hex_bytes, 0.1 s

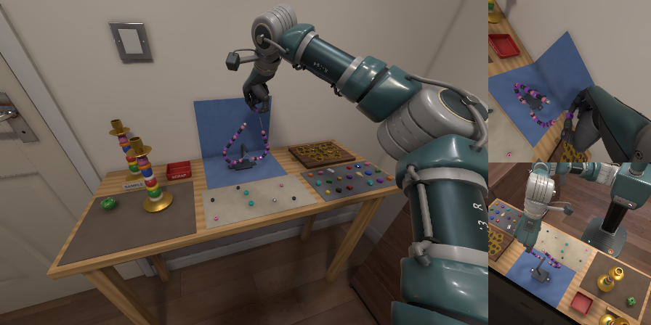R 47 175 541, 27 96 6, -52 9 85, 5, tips 18 32 106, 18 60 108, 7 44 65, -10 42 57, -22 41 52. Base. Head -18 33. Camera 401, 0 55 83, 100 0 0

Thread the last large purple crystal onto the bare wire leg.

800800800800800800FFF800800800800800800800800800800800800800800800800800800800800
